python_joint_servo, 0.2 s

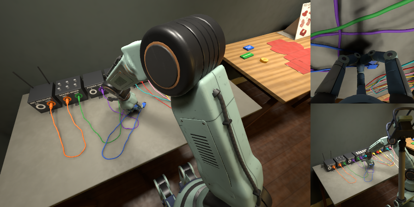R joints -21 24 102 -26 44 100, 472 124 9, 13 -21 -97, 48 -84 25, 0, tips 0 5 136, 7 -1 121, -8 0 122. Torso joints 166. Base. Camera 48 180 589, 56 -25 -79, -41 -91 0
arm.servo_j([-0.369, 0.427, 1.776, -0.460, 0.768, 1.744])
arm.gripper.move(0.000)
arm.move_thumb(0.000, 0.005, 0.136)
arm.move_index(0.007, -0.001, 0.121)
arm.move_middle(-0.008, 0.000, 0.122)
torso.move(0.166)
base.move(0.000, 0.000, 0.000)

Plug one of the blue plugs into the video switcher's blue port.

arm.servo_j([-0.367, 0.430, 1.777, -0.457, 0.764, 1.740])
arm.gripper.move(0.020)
arm.move_thumb(0.000, -0.016, 0.134)
arm.move_index(0.018, 0.008, 0.132)
arm.move_middle(-0.018, 0.008, 0.132)
